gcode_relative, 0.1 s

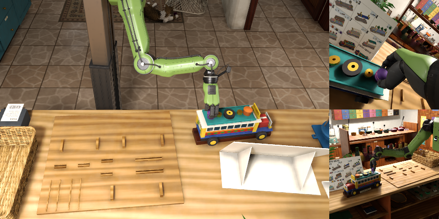R 475 -482 185, 3 3 -100, 8 -100 -3, 32, tips 16 22 124, 24 70 125, 6 69 125, -10 43 56. Base. Camera 282 -1456 1172, -1 70 -72, 100 6 4

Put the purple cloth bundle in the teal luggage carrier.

G91 G1 X-1.0 Y0.2 Z-1.4 A0.0 B0.0 C0.0 S17.2
